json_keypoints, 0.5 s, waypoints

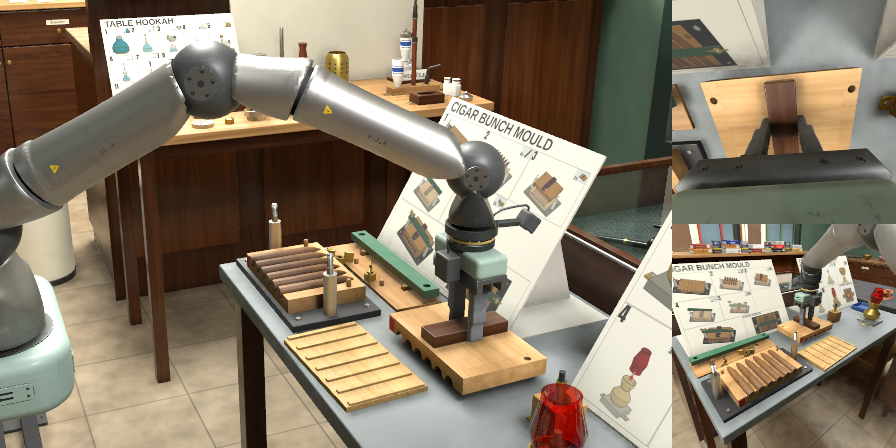R 641 -293 52, 0 0 -100, 2 -100 0, 36. Camera 42 -1221 612, 37 86 -35, 92 -40 0
{"arm": {"points": [640.8, -293.1, 172.4, 640.1, -265.4, 52.4, 641.1, -321.0, 52.4]}}

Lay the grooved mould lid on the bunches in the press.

{"arm": {"points": [633.2, -274.8, 280.0, 632.8, -251.9, 159.9, 633.6, -298.1, 160.0]}}
